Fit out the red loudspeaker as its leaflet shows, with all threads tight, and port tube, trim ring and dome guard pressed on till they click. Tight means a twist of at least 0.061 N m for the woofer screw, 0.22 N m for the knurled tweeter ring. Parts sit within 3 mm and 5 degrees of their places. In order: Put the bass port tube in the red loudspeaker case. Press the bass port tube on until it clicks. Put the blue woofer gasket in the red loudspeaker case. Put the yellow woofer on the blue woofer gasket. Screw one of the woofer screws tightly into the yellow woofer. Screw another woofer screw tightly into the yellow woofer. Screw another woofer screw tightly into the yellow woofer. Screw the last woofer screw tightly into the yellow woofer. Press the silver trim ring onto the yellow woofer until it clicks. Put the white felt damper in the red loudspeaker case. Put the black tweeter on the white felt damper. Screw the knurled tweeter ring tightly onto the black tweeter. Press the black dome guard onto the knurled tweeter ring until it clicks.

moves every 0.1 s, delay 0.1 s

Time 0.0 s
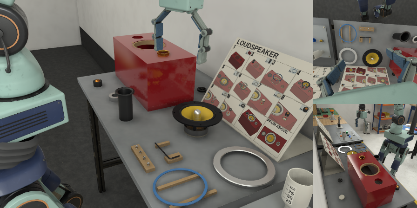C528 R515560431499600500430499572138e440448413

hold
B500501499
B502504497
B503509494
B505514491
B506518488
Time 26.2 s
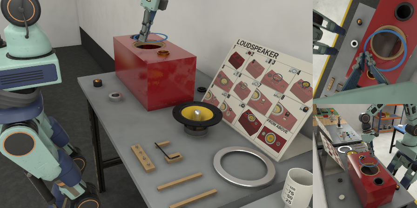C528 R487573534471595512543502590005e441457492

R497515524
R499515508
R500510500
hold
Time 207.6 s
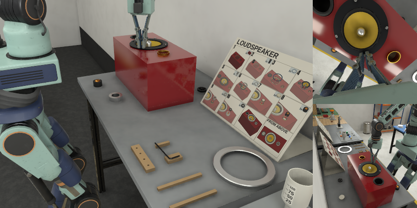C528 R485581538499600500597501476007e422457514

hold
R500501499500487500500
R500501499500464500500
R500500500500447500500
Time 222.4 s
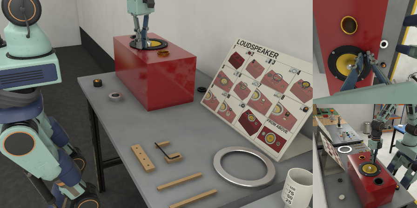C528 R485581538500600500437499422015e436455493

R500501500500442501500
R500501500500446500484
R500501500500466500500
R500501500500488500500
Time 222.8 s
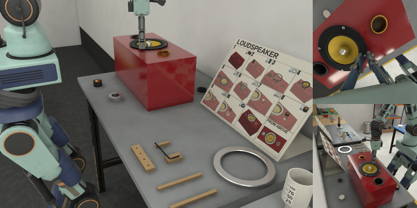C528 R485581538499600500517500402014e440455489

hold
R500500500500504500500
R500500500500523500500
R500500500500544500500
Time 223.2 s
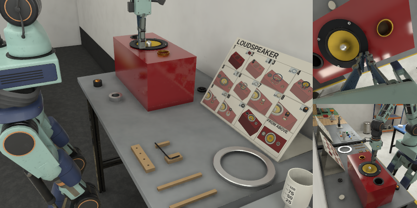C528 R485581538499600499526500403006e440456488

R500500500500554500500e490498512
R500500500500555499500
R500500500500555499500
R500500500500555500500
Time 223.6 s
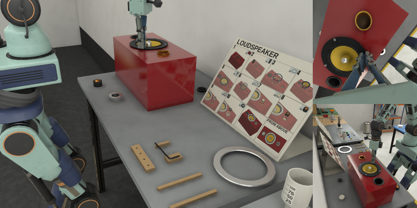C528 R485582538499600500455500411006e437455493

R500500500500556500500
R500500499500555500500
R500500499500555500500
R500500499500555500500
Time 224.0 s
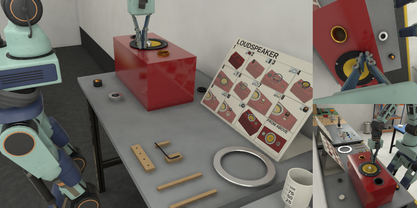C528 R485582538500600500404500473006e434454496

R500500499500555500500
R500500499500556500500
R500500499500555500500
R500500499500555500500
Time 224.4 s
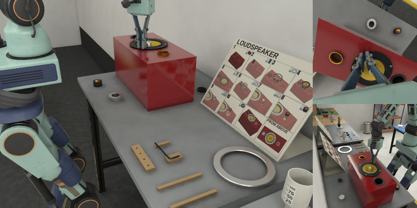C528 R485582538500600500415500552006e431454500

R500500499500555500500
R500500499500555500500
R500500500500555500500
R500500500500555500500
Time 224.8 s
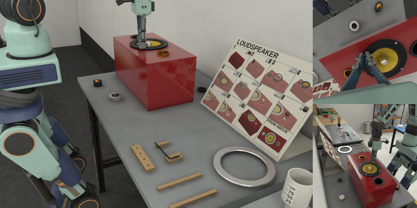C528 R485582538500600500481500598006e429455503

R500500500500555500500
R500500500500554500500
R500500500500555500500
R500500500500555500500e491503514
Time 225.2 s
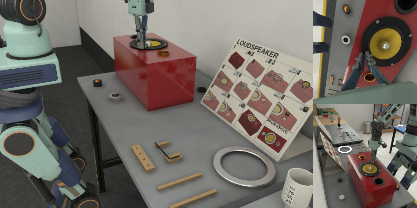C528 R485582538499600500559500580006e426455507

R500500500500555500500
R500500500500554500500
R500500500500555500500
R500500500499555500500
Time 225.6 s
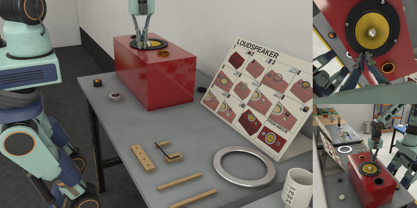C528 R485582538499600500599501511006e423457513

R500500500499555500500
R500500500500552499500
R500501500500532499500
R500501500499512500500
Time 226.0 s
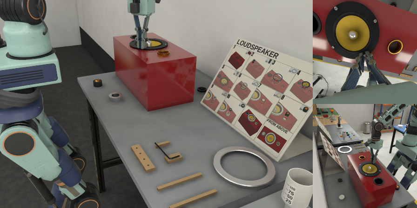C528 R485582538499600500577501436007e419458518

hold
R500501500500500500500
R500501500500500500514
R500501500500500500509
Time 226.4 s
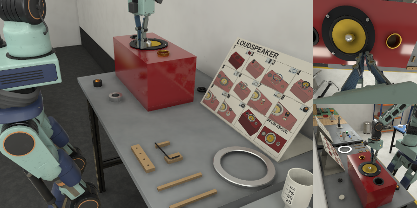C528 R485582538499600500569500428007e418459519

hold
hold
R500501500500497500500
R500501500500485500500
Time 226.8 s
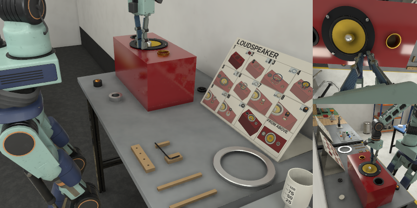C528 R485582538499600500569500428016e418459519

R499501500500472500500
R499501500499465500500
R500501499499466500500
R500501499500479500500
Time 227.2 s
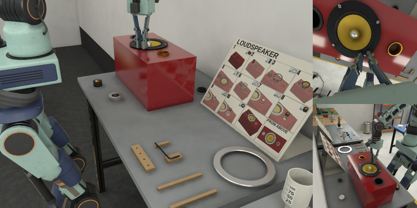C528 R485582538500600499590500456016e420458517

R499501499500493500484
hold
hold
hold
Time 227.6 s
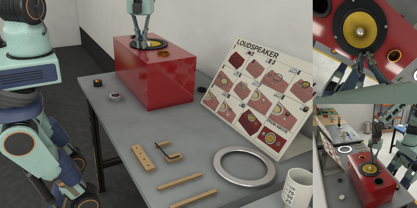C528 R485582538500600499596500472007e421457515

hold
hold
R500500500500514500500
R500500500500529500500
